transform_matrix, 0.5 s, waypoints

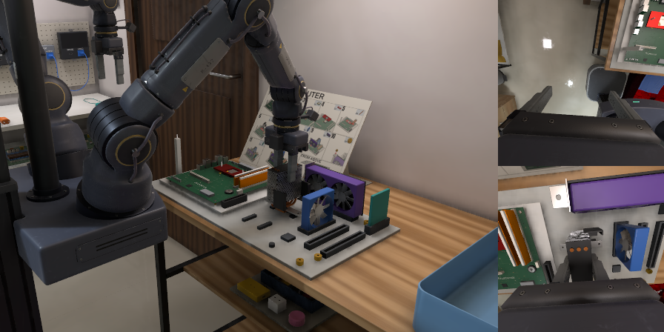R 488 -232 876, 0 0 -100, -2 -100 0, 36. L 315 347 1073, 0 0 -100, 0 -100 0, 110. Base. Camera -345 -1014 1315, 63 70 -34, 74 -67 0
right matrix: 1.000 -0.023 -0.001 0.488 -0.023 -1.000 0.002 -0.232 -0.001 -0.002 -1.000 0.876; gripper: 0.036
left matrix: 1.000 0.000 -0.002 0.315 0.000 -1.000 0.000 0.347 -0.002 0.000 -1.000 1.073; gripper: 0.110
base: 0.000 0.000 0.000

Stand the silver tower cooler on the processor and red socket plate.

right matrix: 1.000 -0.023 -0.002 0.501 -0.023 -1.000 0.002 -0.156 -0.002 -0.002 -1.000 0.940; gripper: 0.000
left matrix: 1.000 0.000 -0.001 0.315 0.000 -1.000 0.000 0.347 -0.001 0.000 -1.000 1.073
